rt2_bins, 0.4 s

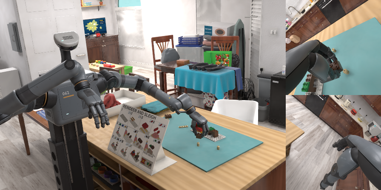R 495 -102 408, 0 0 -100, 100 0 0, 96, tips 17 -13 122, 29 106 123, 6 107 125, -18 107 121. L 453 580 86, 0 0 -100, -95 -30 0, 26, tips 17 -25 123, 25 -67 125, 6 -67 125, -13 -42 57. Base. Camera 1529 -655 862, -75 58 -30, 63 77 -8

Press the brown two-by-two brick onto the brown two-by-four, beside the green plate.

0 128 128 128 128 128 128 0 128 128 128 128 128 128 128 128 128 128 128 128 127 158 133 127 129 186 227 128 128 128 128 128 128 128 128 128 128 128 128 128 128 128
